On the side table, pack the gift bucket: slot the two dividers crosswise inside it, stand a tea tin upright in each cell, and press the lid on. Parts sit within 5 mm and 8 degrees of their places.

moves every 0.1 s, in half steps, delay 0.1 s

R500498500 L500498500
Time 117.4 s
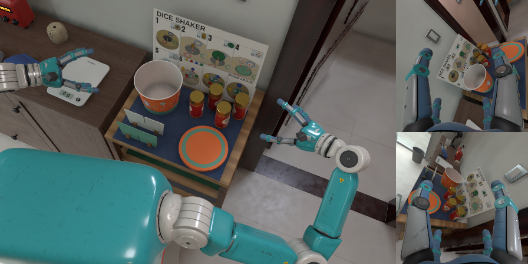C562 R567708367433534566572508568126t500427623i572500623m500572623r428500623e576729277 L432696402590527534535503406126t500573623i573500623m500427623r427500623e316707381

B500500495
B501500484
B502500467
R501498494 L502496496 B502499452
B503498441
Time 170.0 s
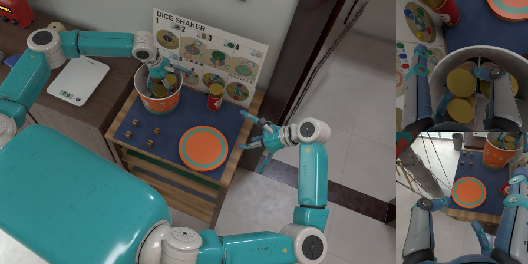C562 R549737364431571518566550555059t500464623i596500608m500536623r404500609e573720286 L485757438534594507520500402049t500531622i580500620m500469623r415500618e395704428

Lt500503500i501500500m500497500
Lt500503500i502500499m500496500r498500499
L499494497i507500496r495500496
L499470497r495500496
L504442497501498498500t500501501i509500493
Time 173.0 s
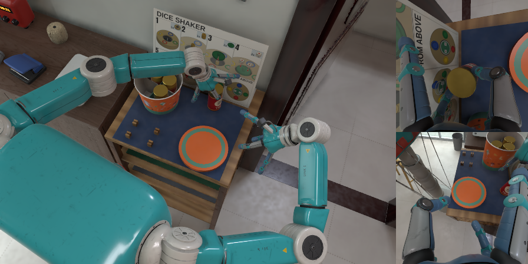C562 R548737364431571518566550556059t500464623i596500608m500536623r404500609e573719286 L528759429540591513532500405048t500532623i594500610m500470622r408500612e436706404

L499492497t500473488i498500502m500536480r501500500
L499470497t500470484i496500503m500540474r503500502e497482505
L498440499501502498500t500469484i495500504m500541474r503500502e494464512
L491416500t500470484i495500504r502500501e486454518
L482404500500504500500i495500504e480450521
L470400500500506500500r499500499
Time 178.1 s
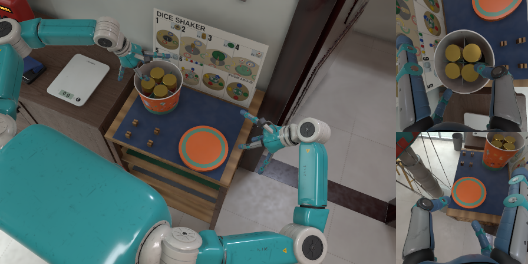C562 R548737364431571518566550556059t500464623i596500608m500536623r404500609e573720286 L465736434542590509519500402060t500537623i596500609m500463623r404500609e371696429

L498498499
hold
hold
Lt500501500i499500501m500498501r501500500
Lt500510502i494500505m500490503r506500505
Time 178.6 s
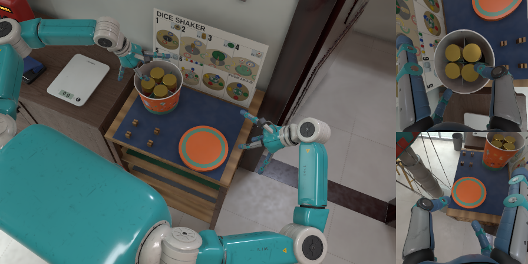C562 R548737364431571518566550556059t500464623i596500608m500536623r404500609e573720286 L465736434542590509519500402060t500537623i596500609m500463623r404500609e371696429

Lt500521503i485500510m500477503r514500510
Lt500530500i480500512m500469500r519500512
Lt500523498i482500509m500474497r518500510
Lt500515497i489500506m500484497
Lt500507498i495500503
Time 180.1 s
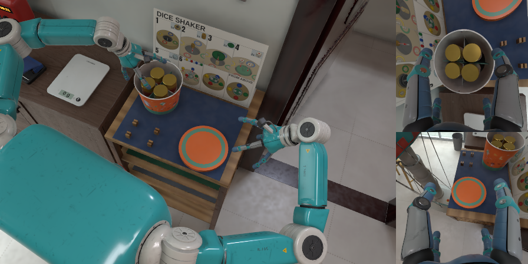C562 R548737364431571518566550556126t500431625i575500622m500570624r425500622e573720286 L465736434542590509519500402126t500573623i573500623m500427623r427500623e371696429

hold
R488522505500504500500t500509499i491500500m500491500r509500500 L516502474495500497500t500491500i491500500m500509500r509500500
R477548513501508498500t500512499i487500500m500488500r513500500 L535506450490498493500t500487500i488500500m500512500r512500500e526508502
R471566517500510500500t500511500i488500500m500489500r512500500 L548510433485498490500t500488500m500511500r512500500e535514502
R467578521500512500500t500508500i489500500m500489500r511500500 L554512422483498489500t500492500i491500499m500510499r511500500e539522502
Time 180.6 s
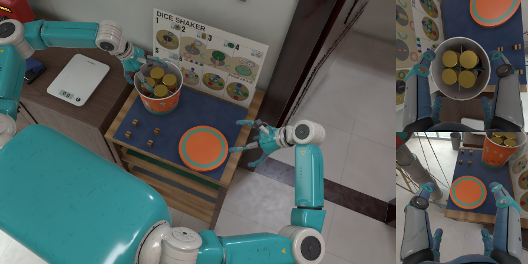C562 R546742366432571520568550554117t500435623i565500623m500565624r435500624e572722286 L469737429544590505520496402116t500565623i565500624m500435624r435500624e373697429

R466582523500514500500t500506500i488500500m500489500r512500500 L558514418482498486500t500494500i490500500m500510500r511500500e545530501
R467576521500514500500t500505500i488500500m500489500r512500500 L561512417482498486500t500495500i489500500m500511500r511500500e546528499
R474558516502510501500t500505500i495500500m500491500r504500500 L558514418481498488500t500495500i490500500m500505500r504500500
R481542510502506501500t500507500i495500500m500496500r505500500 L556522418480498487500t500494500i496500500m500504500r504500500
R490522506501504498500t500508500m500497500r503500500 L552538426478498486500t500493500i496500500m500504500r504500500
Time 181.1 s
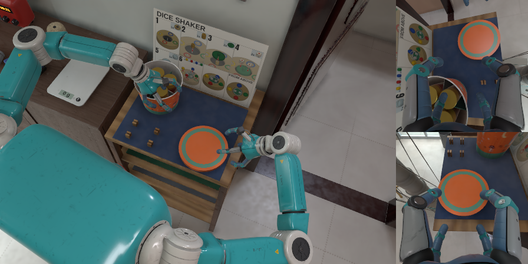C562 R538763372435571527573550546091t500445623i550500623m500550623r450500623e568734286 L485741406554584491520477405091t500554623i550500624m500449623r450500623e387704429

Rt500504500i487500499m500488499r513500499 L544558437477498488500t500496500i489500499m500513499r513500499
Rt500499500i499500500m500499500r501500500 L529576457477498488500t500501500i498500500m500502500r502500500
Rt500499500i497500500m500497500r503500500 L515584476479498489500t500499500m500499500
Rt500502500i505500500m500504500r496500500 L504574488484500492500i504500500m500496500r496500500e485558485
Ri503500500m500503500r497500500 L500554496489500494500
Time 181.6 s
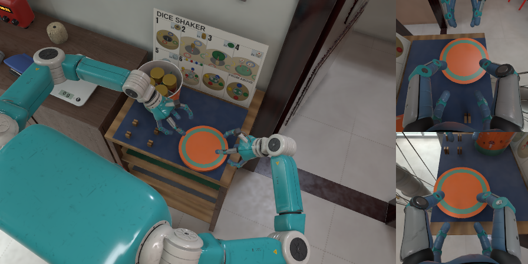C562 R536766373436571528574550544080t500450623i544500623m500544623r456500623e567735286 L496759391563574475519455413081t500549623i545500623m500455623r455500623e392723424

L500526500
L498506499t500499500
L498498499501500498500
hold
hold
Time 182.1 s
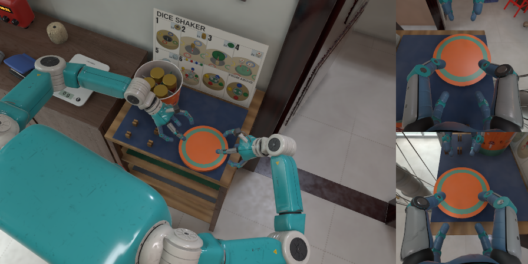C562 R537766373436571528574550545080t500453623i546500623m500546623r454500623e568735286 L496766391565571471517450415080t500547623i547500623m500453623r453500623e391728423

R496520503499496502500 L503516495500496500500
R493542505499494502500 L507536490500492500500
R492546507500494500500 L510542489
R490540506 L508536493500498500500
R489530503 L508524493500498500500
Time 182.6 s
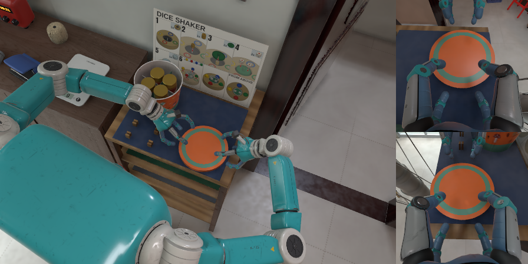C562 R535774374434571526572551547080t500453623i546500623m500546623r454500623e566738288 L498773390566571474520450416080t500547623i547500623m500453623r453500623e392732421

R487520504 L511514492
R485508503 L514504494
R482502504 L514500494
L509500496
hold
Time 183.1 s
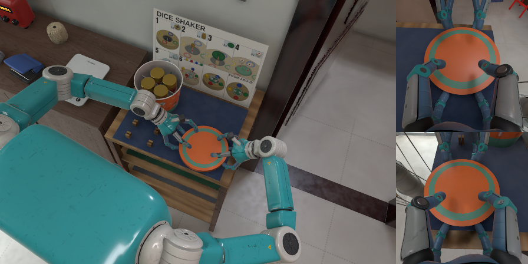C562 R532778375435571526573550547080t500453623i546500623m500546623r454500623e564741289 L501777388566571474521450416080t500547623i547500623m500453623r453500623e395735419

hold
R491478500r499500501 L505476496
R490452502 L504448497m500500501r500500501e505472512
R491426504 L500424500r502500501
R487414504r503500500 L495414504
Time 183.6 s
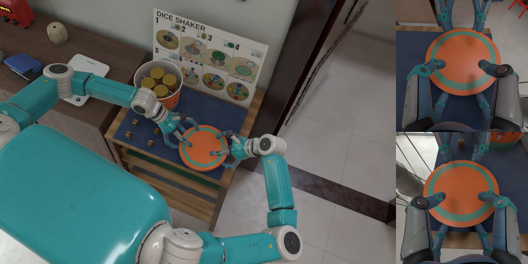C562 R532776376435571525573550547081t500453623i546500623m500548623r451500623e565739290 L501774388565571474522450416081t500547623i547500623m500452623r451500623e396732420

R481410510 L488410510r504500500
R473412518m500499500r504500500 L481412515m500502500r505500500
R462416525 L470416523r506500500
R454424532r504500500 L461424532r506500500e460452520
R444436539501498503500m500498500r505500500 L451436538m500502500
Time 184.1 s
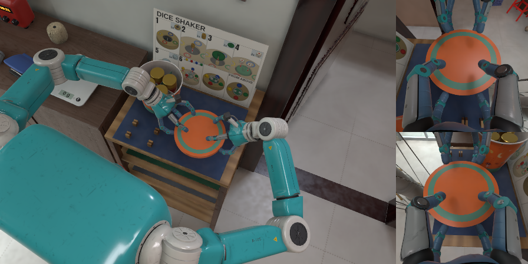C562 R527752380435571526573550547081t500453623i546500623m500548623r451500623e568730296 L496750392566571474521450416081t500547623i547500623m500452623r451500623e392720425

R436448546 L444446543r506500500
R430460552 L437460548m500503500r507500500
R428472553 L435474552
R427484554r505500500 L432484553r507500500
R426492556m500497500 L432492553
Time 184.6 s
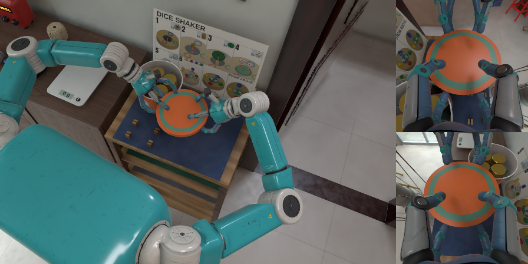C562 R511740393434571525572550548081t500453623i546500623m500548623r452500623e563725314 L480738406566571474521450416080t500547623i547500623m500453623r452500623e374712428

R426496556 L432496553r507500500
R426500556 L432500553m500503499
R429502554 L436502550
R435500547r504500501 L441502544
R449500537 L455500535
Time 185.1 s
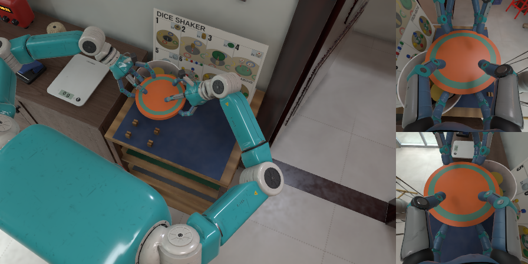C562 R492740409434571525572550548081t500453623i546500623m500547623r453500623e551724331 L462738421566571474521450416079t500547623i547500623m500454623r453500623e356711425

R462500525 L467498524m500501500
R477496513 L485498512
hold
R496496500r504500500 Lm500500501
Lr505500500
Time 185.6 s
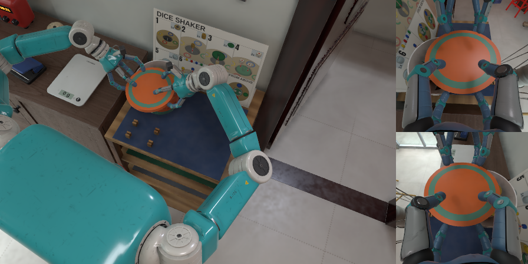C562 R484741415434571525572550548080t500453623i546500623m500547623r453500624e545722337 L455739427566571474521450416079t500547623i547500623m500454623r454500623e350711423

hold
Lr504500500
Lm500499500
Rr503500499
R498496504 L503496499r503500500
R505498521 L509498518
R513500540 L517500540
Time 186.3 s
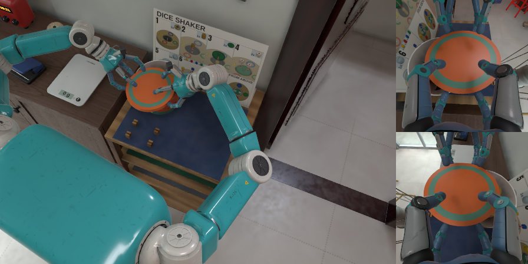C562 R484741416434571525572550548080t500453623i546500623m500546623r454500623e545722337 L455739427566571474521450416080t500547623i547500623m500453623r455500623e350711423

R517502554r502500500 L523502552r502500500
R520502553499502502500 L523504550
R515500541r501500501 L517502536498500499500
R507498526 L510500523r502500500
R502498514 L507498513r501500500
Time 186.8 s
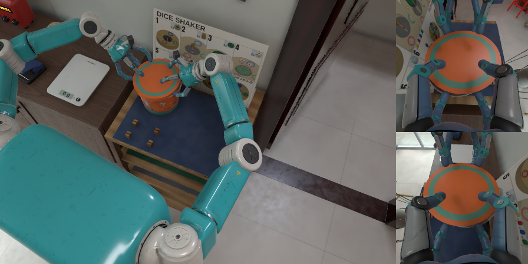C562 R489742428434571525572551547080t500453623i546500623m500546623r454500623e537717344 L460741440566571473521449416080t500547623i547500623m500453623r455500623e359714426

R500498509500500500500m500499500 L506498505500500500500
R499498506499500502500 L505498503m500501500e504492502
R498498504 L504500502497500501500e502492501
R498504504496500503500 L501504503496500500500e506504501
R499510502m500499500 L500510500496500500500
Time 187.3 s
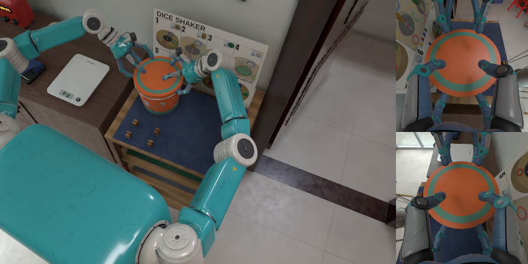C562 R491743431434571524572551547080t500453623i546500623m500546623r453500623e534715347 L461742443565571473521449417081t500547623i547500623m500452623r453500623e361713426

R497506494496500503500r503500500 L497508494496498500500m500502500
R496502487499500502500m500499500 L493502487
R496502487504500500500m500499500 L494502486504500497500
R496502491508500497500 L497504489509500496500m500503500r502500501
R497504496508502497500r503500500 L501504494
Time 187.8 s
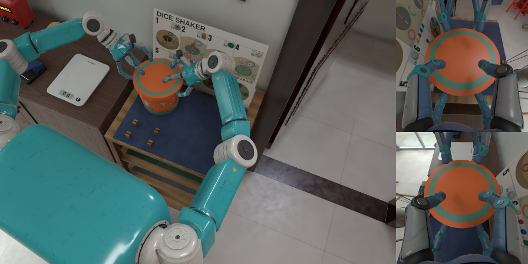C562 R491746430433571523571552546080t500453623i546500623m500547623r453500623e535717346 L460744442565571472522448418081t500547623i547500623m500452623r454500623e360714426

R499504502505502498500 L501504498504500497500m500504500
R504502500 L496502503
R511498497502500501500 L489498503r503500500
R515496492m500498500 L485496503m500504500
R515496492m500499500r501500500 L483494502m500501500r501500500
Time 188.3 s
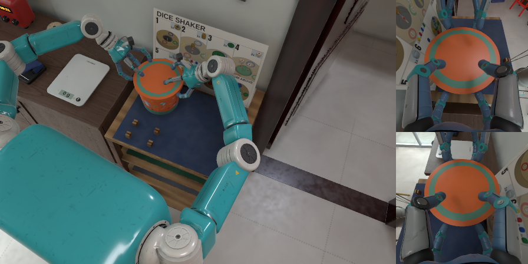C562 R492747429434571526573549548080t500453623i546500623m500547623r454500623e537719344 L459745443566571475521450416079t500547623i547500623m500454623r454500624e358715425

R512486495m500501500r499500500 L487486503m500499500r499500500
R506476497m500501500r498500500 L495478502m500498500r498500500
R503468499497500501500 L500470500
R502468501 L503468499499500502500
R499478502 L501478498
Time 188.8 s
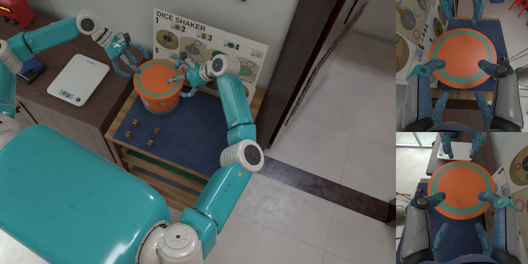C562 R495743428434570526572550548080t500453623i546500623m500546623r454500623e539717343 L457741444566571475521450416079t500547623i547500623m500454623r454500624e356713425

hold
hold
hold
L501496498
hold
hold
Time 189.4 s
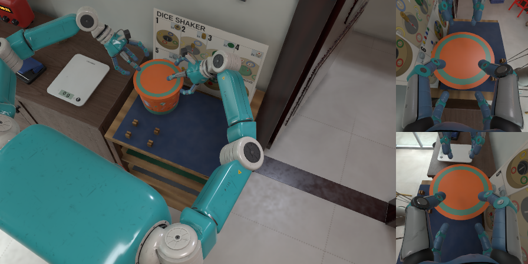C562 R495741429434571526572550547080t500453623i546500623m500546623r454500623e539715344 L457739444566571475521450416080t500547623i547500623m500454623r454500624e357712425

hold
R481498502 L514498491
R465502507500498500500 L528500485500502500500
R467508508 L527506487
R478514504 L515512492
R490514502 L507514495
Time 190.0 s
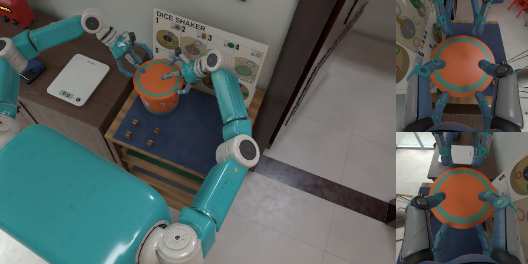C562 R489742430434571525572550548080t500453623i546500623m500546623r454500623e536716346 L461740442565571474521450416080t500547623i547500623m500454623r454500624e361713426

R496510498 L501512498
R499510497 L498508499
R498514499 L498510499
R500512500r498500500 Lr499500500
hold
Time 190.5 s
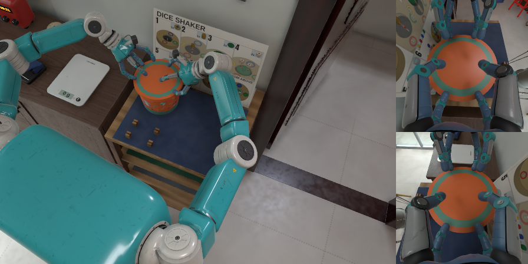C562 R488744430434570525572550548079t500453623i546500623m500546623r455500623e535717346 L462742441566571474521450416079t500547623i547500623m500454623r454500623e361714426

Lr498500500
Rm500502501r497500501
R500508500r496500501 L500504500m500498501r497500500
R500494500500500500500 L497492501
R504482497m500503501r495500501 L495480502m500497501
R521482490 L478480509499500497500m500498500
R536494483m500500499r500500499 L463492510m500500499r501500500
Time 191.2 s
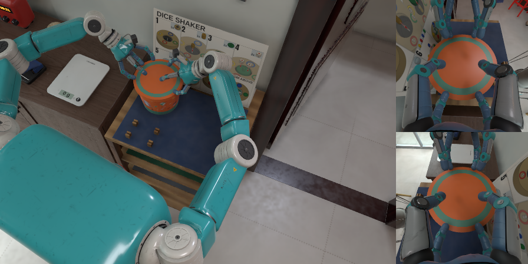C562 R489743431434571525572550548081t500453623i546500623m500547624r452500624e535716346 L462741442565571474521450416080t500547623i547500623m500453624r453500623e361713426

R524518488m500499499r502500499 L472518506r501500500
R504536497 L493536501
R487528504r501500500 L512528495
R478508507 L521508490
R482496504 L515498492
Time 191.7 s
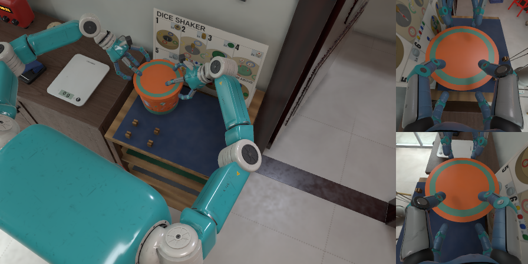C562 R492748429434570525572550548080t500453623i546500623m500547623r453500623e537719344 L458746443566570474520449416080t500547623i547500623m500453623r453500623e358716425

L505496496
R496490500 L505490496m500501501
R496484500 L504484497m500502501r502500500
R496486498m500498501r502500500 L502486496
Rr504500500 Lm500504500r504500500
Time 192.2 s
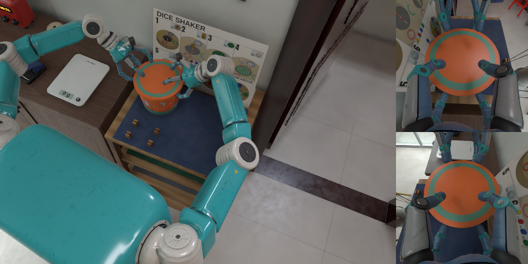C562 R491747430434571525572550548082t500453623i546500623m500549623r451500623e536718345 L460745442566571474521450416083t500547623i547500623m500451623r451500623e359716425

R496494498
Rm500496500r505500500 Lm500505500r505500501
Rm500495500 Lm500505500
Lm500506500r506500500
Rm500494500r506500500
Lm500507500r507500500
R499494497 Lr507500500
R505494494m500493500r507500501 L493492501
R514494491m500493499r507500500 L485492503m500507500r507500500
R518490491 L479486505m500506499
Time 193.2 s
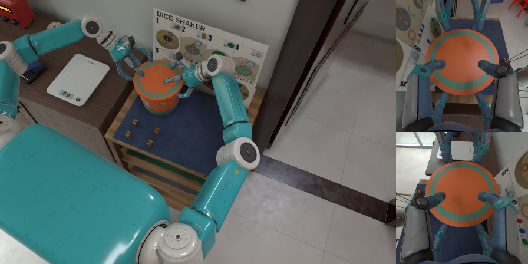C562 R491746429434571525572550548080t500453623i546500623m500547623r453500623e537718344 L459745443566571474521450416080t500547623i547500623m500453623r453500623e359715425

R518482491m500501500r499500500 L479478505m500499500r499500500e485482499
R516464486m500504500r496500500e513494493 L475460501m500496500r496500500
R514446478 L468444492
R510438460m500503500 L454438481m500497500
R506436445 L443438471
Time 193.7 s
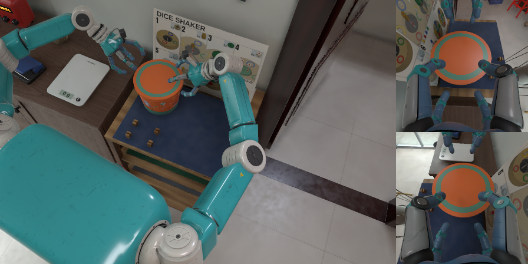C562 R496739426434571525572550548079t500453623i546500623m500545623r455500623e541716342 L453736443566570474521450416078t500547623i547500623m500455623r455500623e353710424

R504438435r499500500 L438440463
R504440437 L441442462
R503452447 L450452470
R501464462 L464464479
R499480479 L481482488
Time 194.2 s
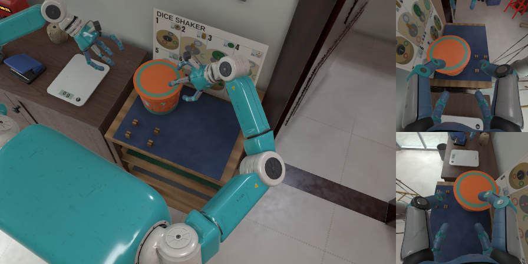C562 R498724411434571526572550548080t500453623i546500623m500546623r454500623e553714333 L437721435566570474521450416079t500547623i547500623m500454623r454500623e338700418

R499492493 L494492495
hold
hold
hold
hold
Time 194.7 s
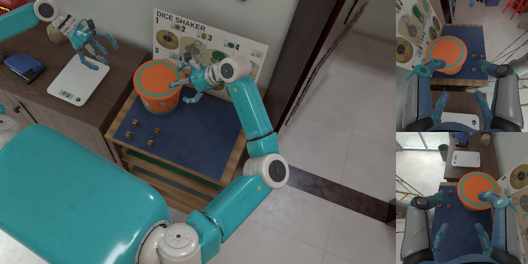C562 R498721408434571526572550548080t500453623i546500623m500546623r454500623e554713332 L435719434566570474520450416079t500547623i547500623m500454623r454500623e336699417

hold
hold
hold
hold
hold
